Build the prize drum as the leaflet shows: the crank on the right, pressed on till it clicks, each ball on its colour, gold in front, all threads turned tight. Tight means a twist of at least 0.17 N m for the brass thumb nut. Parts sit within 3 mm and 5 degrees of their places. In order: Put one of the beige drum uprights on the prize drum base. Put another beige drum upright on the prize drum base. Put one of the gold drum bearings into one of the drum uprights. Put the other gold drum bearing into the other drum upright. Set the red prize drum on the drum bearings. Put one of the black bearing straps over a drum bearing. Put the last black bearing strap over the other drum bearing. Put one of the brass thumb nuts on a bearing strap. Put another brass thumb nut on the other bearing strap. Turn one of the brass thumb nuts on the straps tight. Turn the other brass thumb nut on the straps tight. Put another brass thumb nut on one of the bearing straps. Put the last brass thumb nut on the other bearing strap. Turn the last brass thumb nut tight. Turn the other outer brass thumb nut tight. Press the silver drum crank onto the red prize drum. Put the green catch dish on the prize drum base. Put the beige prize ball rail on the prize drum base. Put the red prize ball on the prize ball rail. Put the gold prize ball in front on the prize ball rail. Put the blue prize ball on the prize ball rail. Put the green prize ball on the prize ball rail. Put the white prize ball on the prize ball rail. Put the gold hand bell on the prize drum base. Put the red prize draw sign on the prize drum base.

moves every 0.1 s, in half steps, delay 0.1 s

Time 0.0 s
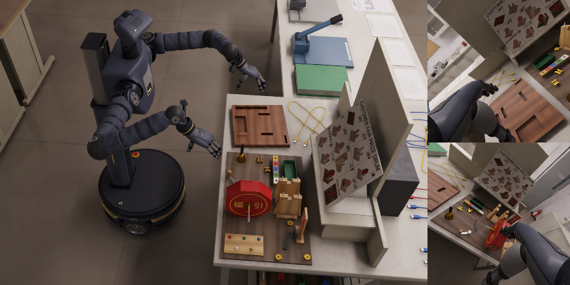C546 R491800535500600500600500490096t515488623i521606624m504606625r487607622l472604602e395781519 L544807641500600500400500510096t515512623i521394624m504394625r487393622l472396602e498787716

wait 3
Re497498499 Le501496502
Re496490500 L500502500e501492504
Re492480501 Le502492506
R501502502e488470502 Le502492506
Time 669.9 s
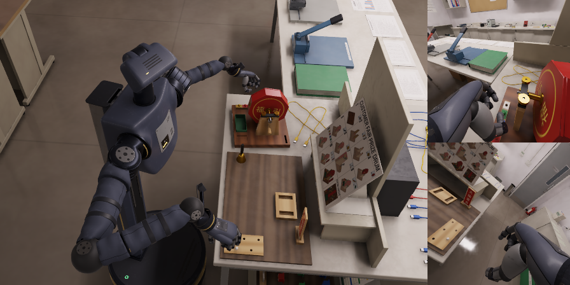C546 R511797431500600500600500493046t515505625i515588625m506544574r490540566l479539559e415757396 L553839678534585459423500436013t517473606i517433607m507456574r490460566l478460559e449808646

L478422434503510501500
L483426425501512502500
L485432420501514502500
L487442418503514501500
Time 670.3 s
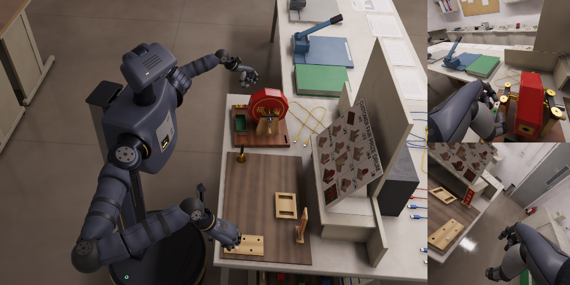C546 R511797431500600500600501493046t515505625i515588625m506544574r490540566l479539559e415757396 L549821663531586459419501442013t517473606i517433607m507456574r490460566l478460559e441804646

L486462411504518499500e483492500
L488486404504524499500
L488508400506528498500
L490522397508528497500
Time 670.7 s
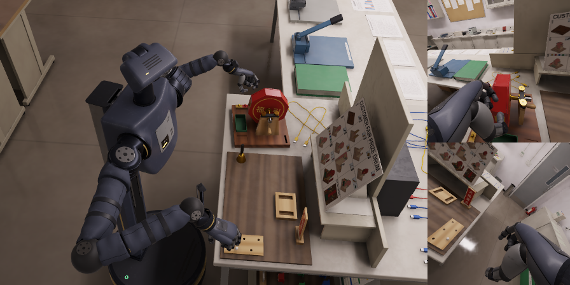C546 R511797431500600500600500493046t515505625i515588625m506544574r490540566l479539559e415757396 L546815643525588458411504455013t517473606i517433607m507456574r490460566l478460559e437803646

L492526397508530497500
L492526397508530497500
L489528395509530497500
L489526395509530495500
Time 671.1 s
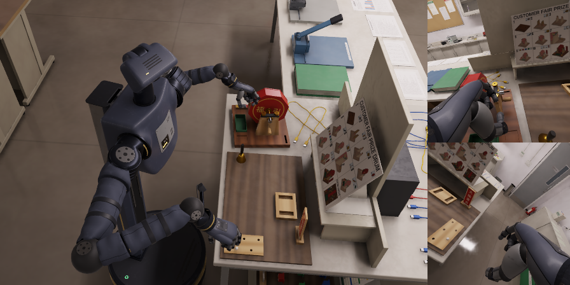C546 R511797431500600500600500493046t515505625i515588625m506544574r490540566l479539559e415757396 L543821620517590460403508476013t517473606i517433607m507456574r490460566l478460559e435805643

L489526395507530495500
L489526395508530497500
L489528395509530497500
L491528395509528497500
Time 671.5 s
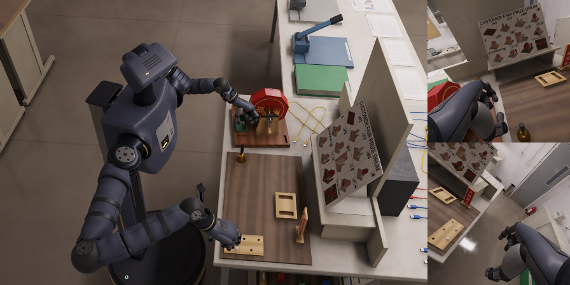C546 R511797431500600500600500493046t515505625i515588625m506544574r490540566l479539559e415757396 L541827597511592463401512500013t517473606i517433607m507456574r490460566l478460559e438808642

L489526395509528497500
L489526395509530497500
L489526395508530497500
L489526395508530497500
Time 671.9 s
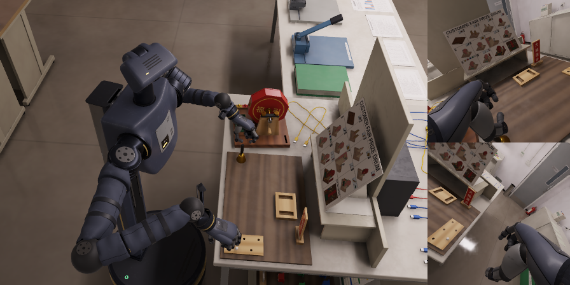C546 R511797431500600500600500493046t515505625i515588625m506544574r490540566l479539559e415757396 L538834573506595468404513523013t517473606i517433607m507456574r490460566l478460559e448813641

L489526395509530497500
L489526395509530497500
L489528395508528497500
L489528395508528497500
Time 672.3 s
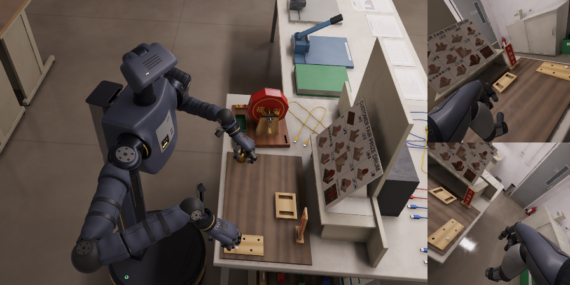C546 R511797431500600500600500493046t515505625i515588625m506544574r490540566l479539559e415757396 L536840550502597474412513545013t517473606i517433607m507456574r490460566l478460559e462821633

L488526393508530497500
L488526393509530497500
L489528395509530497500
L489528395508530497500
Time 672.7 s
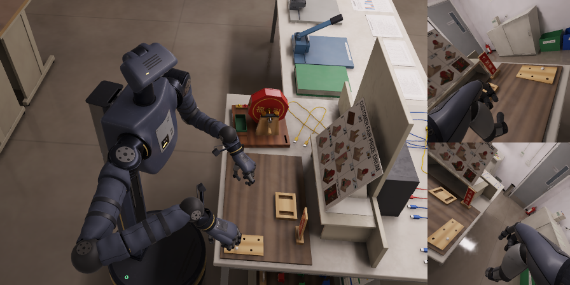C546 R511797431500600500600500493046t515505625i515588625m506544574r490540566l479539559e415757396 L533846527499598482424511564013t517473606i517433607m507456574r490460566l478460559e475829618

L489526395508530497500
L486526394508528497500
L486526394508528497500
L488526393508530497500
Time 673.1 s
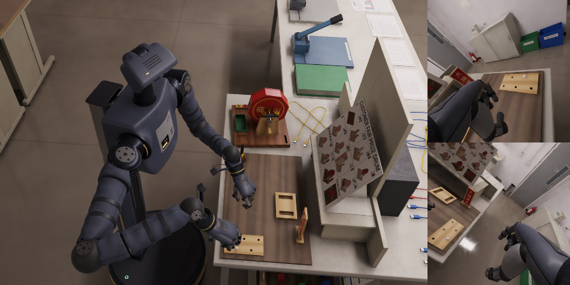C546 R511797431500600500600500493046t515505625i515588625m506544574r490540566l479539559e415757396 L531852504498599489441508580013t517473606i517433607m507456574r490460566l478460559e485832600

L489526395507530495500e557486423
L487528396507528495500e555478424
L489526402508526497500
L490522410508526497500
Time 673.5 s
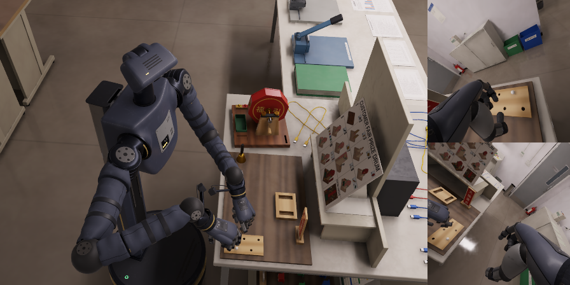C546 R511797431500600500600500493046t515505625i515588625m506544574r490540566l479539559e415757396 L528858481499600496461503592013t517473606i517433607m507456574r490460566l478460559e497830582

L491518431504520499500
L494512455502512499500
L497504480
hold
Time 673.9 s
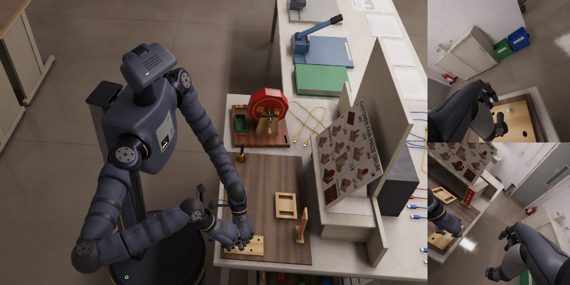C546 R511797431500600500600500493046t515505625i515588625m506544574r490540566l479539559e415757396 L527862467500600501473499596013t517473606i517433607m507456574r490460566l478460559e501825567

hold
hold
hold
L502512499
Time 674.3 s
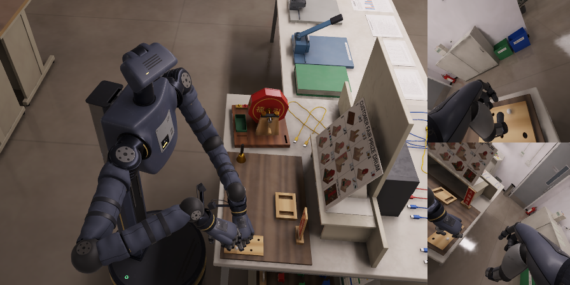C546 R511797431500600500600500493046t515505625i515588625m506544574r490540566l479539559e415757396 L527862467500600500473500596013t517473606i517433607m507456574r490460566l478460559e501825567

L502524499
L500536500
L500544500
L500544500
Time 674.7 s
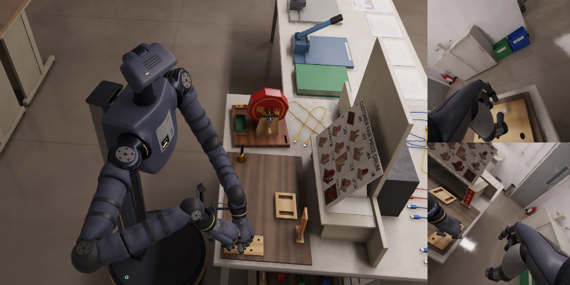C546 R511797431500600500600500493046t515505625i515588625m506544574r490540566l479539559e415757396 L527868467500600500473500596013t517473606i517433607m507456574r490460566l478460559e500826567

L500538500
L500526500
L500514500
hold
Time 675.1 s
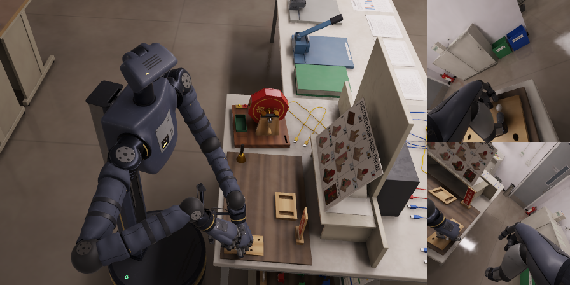C546 R511797431500600500600500493046t515505625i515588625m506544574r490540566l479539559e415757396 L527875467500600500473500596013t517473606i517433607m507456574r490460566l478460559e498827567

hold
Lt500496500i500503501
Lt500495500i500504501
hold
Li500505500
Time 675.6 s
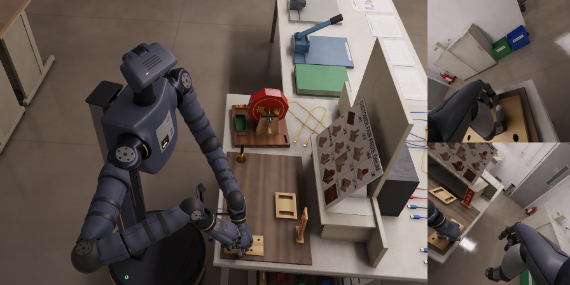C546 R511797431500600500600500493046t515505625i515588625m506544574r490540566l479539559e415757396 L527875467500600500473500596008t517469606i518436607m507456574r490460566l478460559e498827567

Li500505500
Lt500499500
Lt500504500i500504500
Li500504500
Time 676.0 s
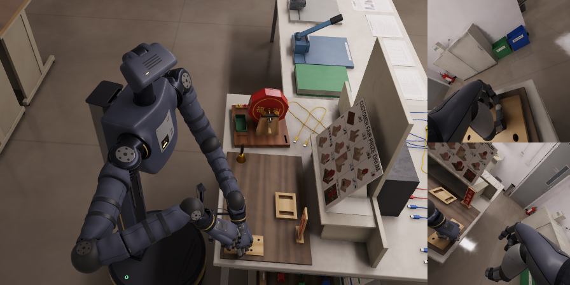C546 R511797431500600500600500493046t515505625i515588625m506544574r490540566l479539559e415757396 L527875467500600500473500596005t517468606i518440607m507456574r490460566l478460559e498827567

Li500504500
Li500504500
Li500504501
Li500502501
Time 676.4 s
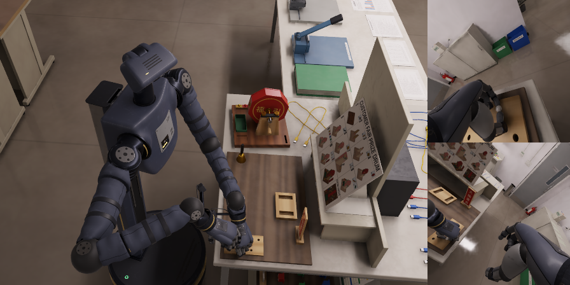C546 R511797431500600500600500493046t515505625i515588625m506544574r490540566l479539559e415757396 L527875467500600500473500596007t517472606i519444607m507456574r490460566l478460559e498827567

Lt500497499i500501499r500500499
Lt501495499i501502498m500500497r500500497l501500498
hold
Li501504499m500500497r500500497l501500497
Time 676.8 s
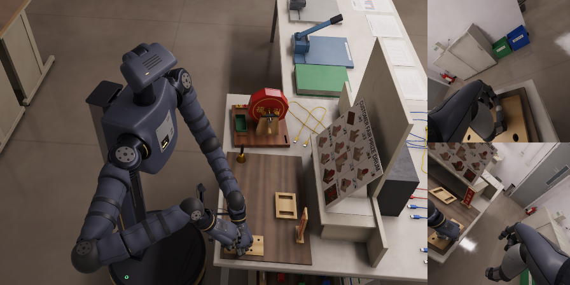C546 R511797431500600500600500493046t515505625i515588625m506544574r490540566l479539559e415757396 L527875467500600500473500596004t518469606i519445607m507456572r490460564l479460558e498827567

Li500504499m500500497r500500497
Lm500500497r500500497l500500498
Lm500500497r500500497l500500498
hold
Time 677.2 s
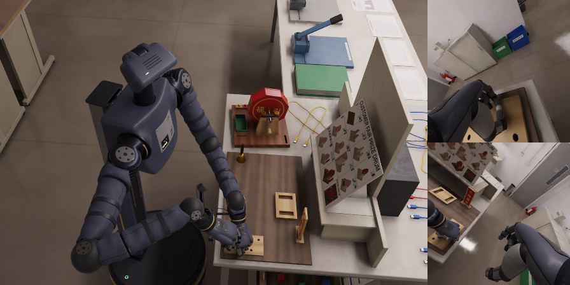C546 R511797431500600500600500493046t515505625i515588625m506544574r490540566l479539559e415757396 L527875467500600500473500596003t518469607i519444607m507456569r490460561l479460555e498827567

L500496500m500500497r500499498l500499498
L501486502
L501464504
L503444508498498501500t499498498m500500499r499499499l500499499
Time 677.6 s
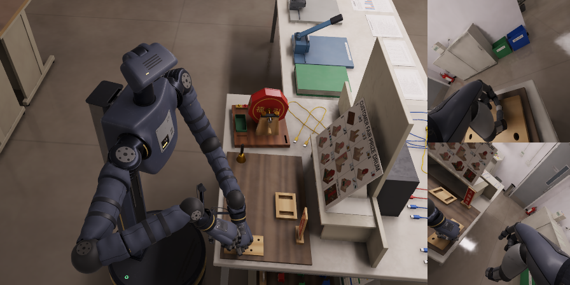C546 R511797431500600500600501493046t515505625i515588625m506544574r490540566l479539559e415757396 L527873467500600500473500596004t518469607i519444608m507456565r490459559l479459553e498827567

L504438528498494501500
L505440554497488503500
L508454580495482504500
L511466598495480504500e495510591
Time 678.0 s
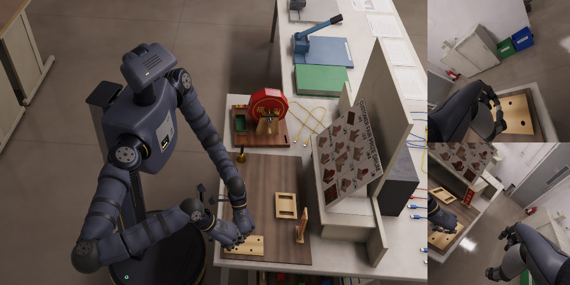C546 R511797431500600500600500493046t515505625i515588625m506544574r490540566l479539559e415757396 L528860476499600497466502594003t517468606i519444608m507456565r490458558l478458553e500827573

L512472607495478504500e494504600
L512474607495476504500
L510476607496476506500
L510476607494478507500
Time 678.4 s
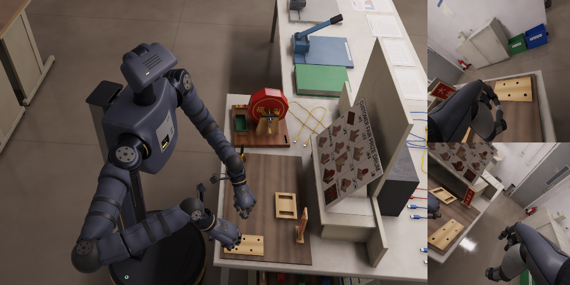C546 R511797431500600500600500493046t515505625i515588625m506544574r490540566l479539559e415757396 L530853499497600493450505587003t517468606i519444608m507456565r490458558l478458553e497829594

L510474607493478505500
L512474608495476504500
L512476608495476504500
L512476607495478504500
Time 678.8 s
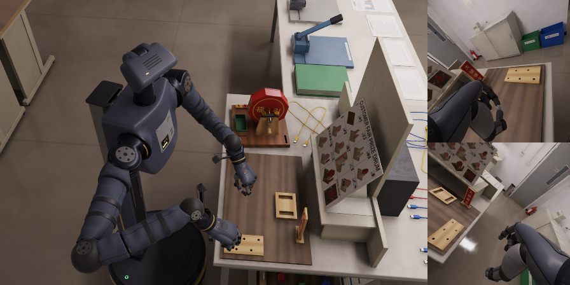C546 R511797431500600500600500493046t515505625i515588625m506544574r490540566l479539559e415757396 L533847522496599487435507576003t517468606i519444608m507456565r490458558l478458553e490826615

L509474605495478504500
L510474607495476504500
L512476607493476505500t500499499i501505497r500499499
L512476607493478505500
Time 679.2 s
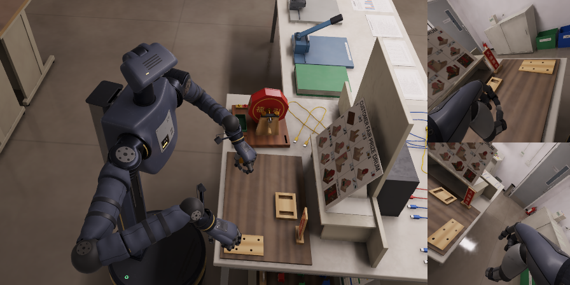C546 R511797431500600500600500493046t515505625i515588625m506544574r490540566l479539559e415757396 L535842546496598482423509563003t517468606i519444608m507456565r490458558l478458553e481815637

L512474607495478504500e448418579
L511474605495476504500e441422565
L509474605495476504500e431432549
L510474607495478504500e422448531
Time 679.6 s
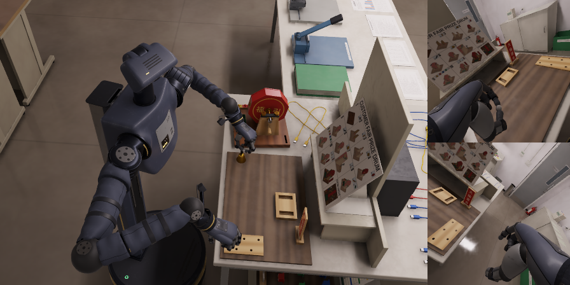C546 R511797431500600500600501493046t515505625i515588625m506544574r490540566l479539559e415757396 L537836569497597476413509548003t517469606i519444608m507456565r490458557l478458552e469798654

L512474608495478504500
L512476608495476504500
L512476608495476504500e425518481
L511476609495476504500e434540467
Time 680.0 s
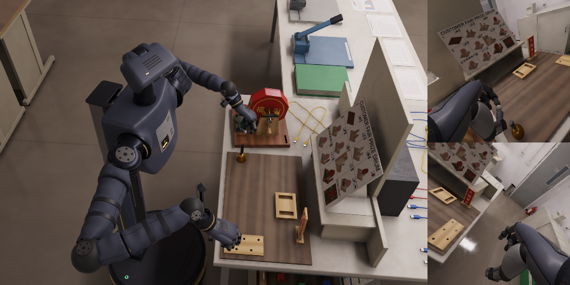C546 R511797431500600500600500493046t515505625i515588625m506544574r490540566l479539559e415757396 L539830592499596471406508532003t517469606i519444608m507456565r490457557l478458552e452789659

L511476609495476504500e452546462
L510478607493476505500e469528475
L510478607493476505500e481508490
L508476608496476506500
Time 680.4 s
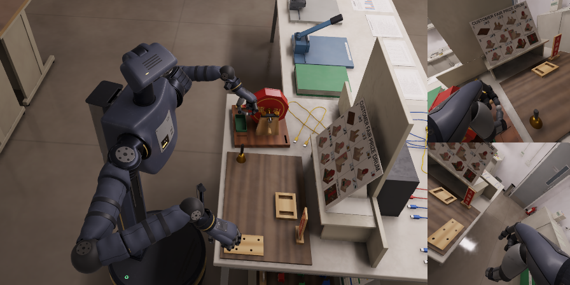C546 R511797431500600500600500493046t515505625i515588625m506544574r490540566l479539559e415757396 L542824616502594466401507514003t517469606i519444608m507456565r490457557l478458552e441796652

L510476607495478504500
L512476607493478505500
L512476607493476505500
L513480604495476504500
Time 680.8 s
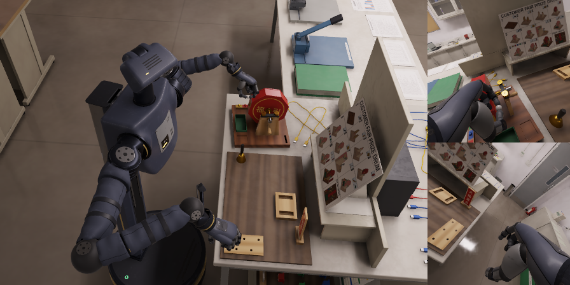C546 R511797431500600500600500493046t515505625i515588625m506544574r490540566l479539559e415757396 L544818640505592462400504496003t517469606i519444608m507456565r490457557l478458552e440795653

L520496599496478501500
L527512597496480501500
L536532591496480501500e535492513
L543544587496480500500
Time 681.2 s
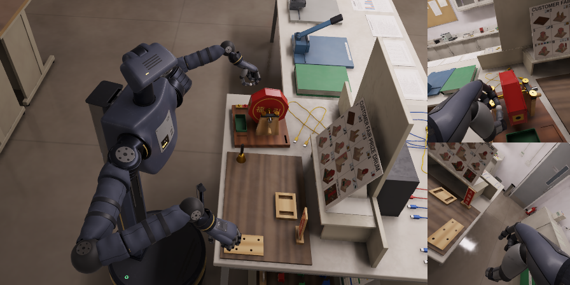C546 R511797431500600500600500493046t515505625i515588625m506544574r490540566l479539559e415757396 L549818662510591459402502480003t517469606i519444608m507456565r490457557l478458552e445794655

L544552584496480500500
L543558576495478498500
L542568555497476497500
L540580534497474497500
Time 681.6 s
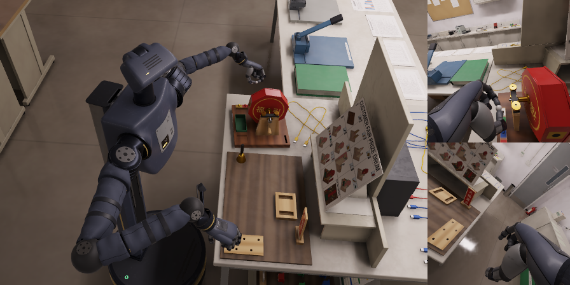C546 R511797431500600500600500493046t515505625i515588625m506544574r490540566l479539559e415757396 L559830679517589457407501464003t517469606i519444608m507456565r490457557l478458552e456794656

L536592512495472498500
L535600496494470496500e519538476
L534602487494470496500
L530594489495472498500
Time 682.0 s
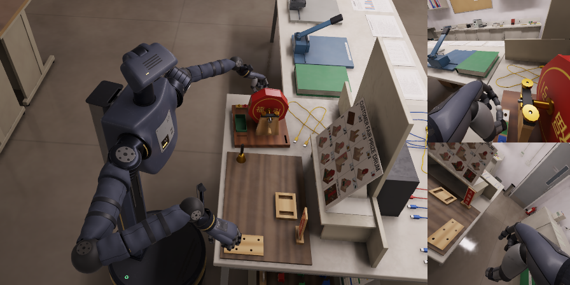C546 R511797431500600500600500493046t515505625i515588625m506544574r490540566l479539559e415757396 L567850682528586457416501446003t517469606i519444608m507456565r490457557l478458552e462800653

L524572489497478497500
L516546492499486496500
L507522495
L501506497500498500500
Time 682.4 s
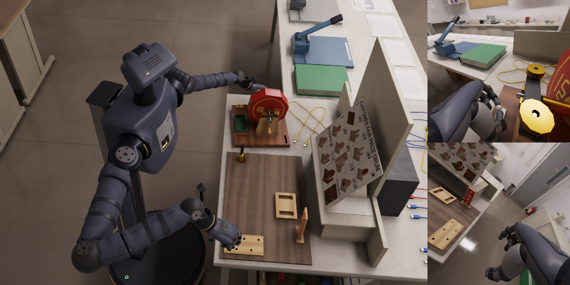C546 R511797431500600500600500493046t515505625i515588625m506544574r490540566l479539559e415757396 L572863680536584459424500435003t517469606i519444608m507456565r490457557l478458552e467807647

hold
hold
hold
L499506498
L497514499
